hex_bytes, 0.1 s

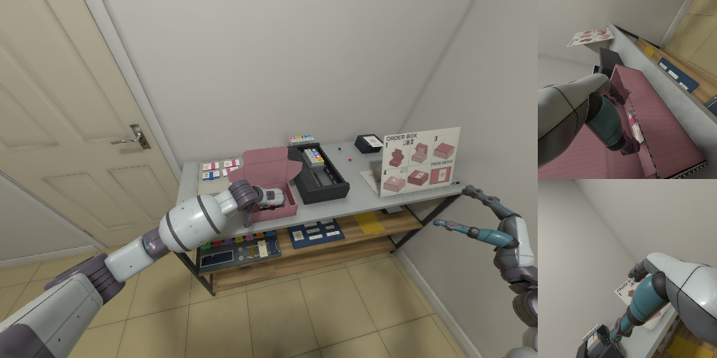R 548 426 313, -53 12 84, 76 -37 54, 119, tips 21 -14 152, 30 130 154, 6 130 154. L 3 650 517, -13 81 57, -98 0 -21, 61, tips 19 -3 153, 20 -114 154, 9 -56 79. Base. Head 0 45. Camera 699, 0 70 71, 100 0 0

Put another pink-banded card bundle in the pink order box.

8008008008008008000008008008008008008008008008007AC85B71A7FB7BB8067AB80080080080080080080080882A800800800800800
